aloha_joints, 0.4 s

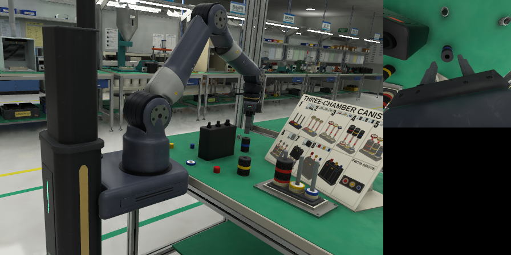R joints -3 43 74 0 63 56, 572 28 98, -1 0 -100, 80 60 0, 52. Torso joints 464. Base. Camera -428 -757 413, 64 73 -25, 76 -64 7
[-0.052, 0.759, 1.292, 0.002, 1.096, 0.973, 0.48, 0.464, 0.000, 0.000, 0.000]

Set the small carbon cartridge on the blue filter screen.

[-0.054, 0.816, 1.320, 0.002, 1.011, 0.974, 0.48, 0.464, 0.000, 0.000, 0.000]
